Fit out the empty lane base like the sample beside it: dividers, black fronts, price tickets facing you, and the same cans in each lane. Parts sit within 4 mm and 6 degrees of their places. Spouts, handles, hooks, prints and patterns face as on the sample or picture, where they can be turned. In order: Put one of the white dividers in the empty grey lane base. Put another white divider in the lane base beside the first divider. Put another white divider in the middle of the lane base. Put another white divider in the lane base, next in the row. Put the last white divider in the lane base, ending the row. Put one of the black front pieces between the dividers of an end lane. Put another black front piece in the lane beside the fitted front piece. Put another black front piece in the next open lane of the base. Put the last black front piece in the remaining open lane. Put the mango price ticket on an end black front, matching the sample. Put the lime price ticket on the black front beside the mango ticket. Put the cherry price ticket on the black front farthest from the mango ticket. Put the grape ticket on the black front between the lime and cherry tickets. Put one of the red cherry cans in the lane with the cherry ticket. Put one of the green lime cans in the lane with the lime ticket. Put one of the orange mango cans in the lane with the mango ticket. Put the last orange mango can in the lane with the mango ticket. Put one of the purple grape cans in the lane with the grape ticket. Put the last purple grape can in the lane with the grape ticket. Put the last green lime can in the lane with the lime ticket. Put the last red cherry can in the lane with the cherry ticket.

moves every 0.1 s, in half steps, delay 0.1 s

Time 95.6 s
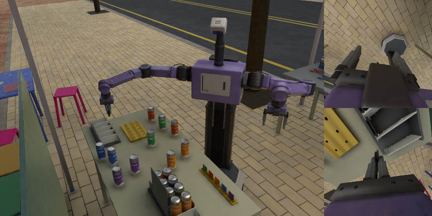C530 R388737659500600500401500485010e459676706 L644709552500600500409500540094e707678603

R481500469500446500500
R489506485500468500500
R495512494
R497512499
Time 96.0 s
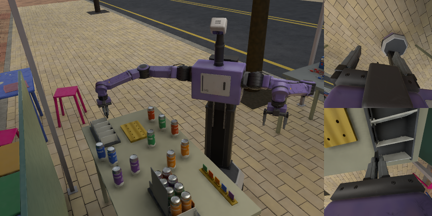C530 R385738654500600500410500457010e457674697 L644709552500600500409500540094e707678603

hold
hold
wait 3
R502504499
R502512499498500501500
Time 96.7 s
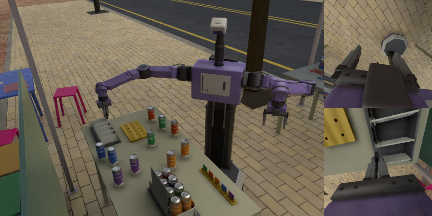C530 R385739654500600500410500456010e457674696 L644709552500600500409500540094e707678603

R502532499
R500550500
R500566500
R500570500
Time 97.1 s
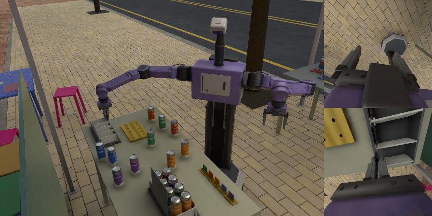C530 R385744654500600500410500455010e457675696 L644709552500600500409500540094e707678603

R500562500
R500548500
R500528500
hold
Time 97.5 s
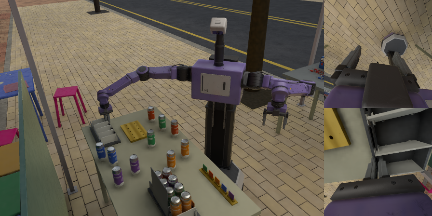C530 R385754654500600500410500456010e456676693 L644709552500600500409500540094e707678603

R500504500500500500500
hold
hold
hold
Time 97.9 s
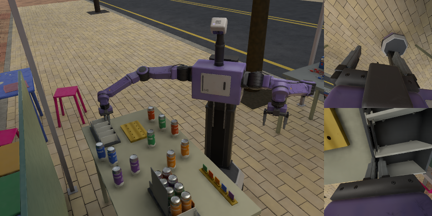C530 R385755654500600500410499456010e456677693 L645709552500600500409500540094e707678603

R500504500500500500511
hold
hold
hold
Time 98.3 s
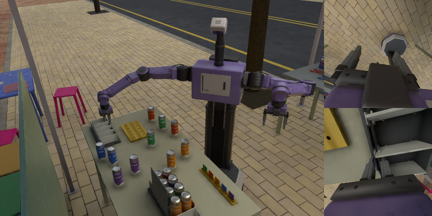C530 R385756654500600500410500456021e456677692 L644709552500600500409500540094e707678603

hold
hold
R500500500
hold
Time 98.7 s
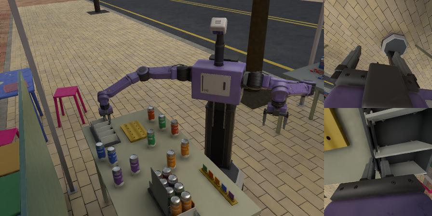C530 R385756654500600500410500456021e456677692 L644709552500600500409500540094e707678603

hold
R500486500
R500468500
R500434500
R502406499
